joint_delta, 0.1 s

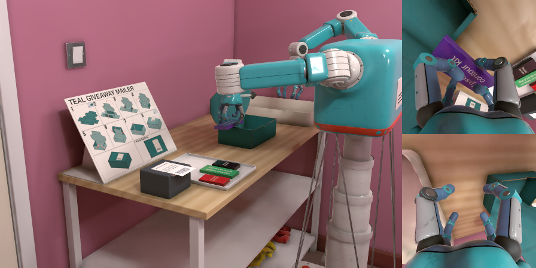R joints 106 83 -111 128 104 -50 13, 373 -258 162, 6 27 -96, 73 65 23, 70, tips 0 -41 123, 41 0 123, 0 42 123, -41 0 123. L joints 74 44 -68 100 83 -91 69, 455 152 114, 0 1 -100, -100 2 0, 52, tips 0 23 121, 19 0 91, 0 -43 128, -20 0 91. Torso joints 437. Base. Camera -304 1642 535, 50 -82 -27, -86 -52 0

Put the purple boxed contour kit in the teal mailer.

R500500500500501500499501t500500500i500500500m500500500r500500500 L524421494454491493533486t500487494i500500500m500522496r500500500 B500500500
